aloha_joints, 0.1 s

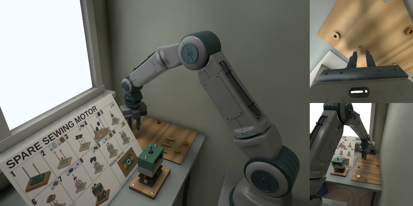R joints 17 38 0 91 0 51 23, 595 -163 53, 0 1 -100, -65 -76 0, 26. Torso joints 447. Base. Camera 173 511 626, 37 -79 -48, -90 -43 1
[0.297, 0.671, 0.000, 1.592, 0.006, 0.884, 0.405, 0.23, 0.447, 0.000, 0.000, 0.000]

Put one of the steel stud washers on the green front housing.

[0.299, 0.692, 0.001, 1.566, 0.000, 0.883, 0.391, 0.23, 0.447, 0.000, 0.000, 0.000]
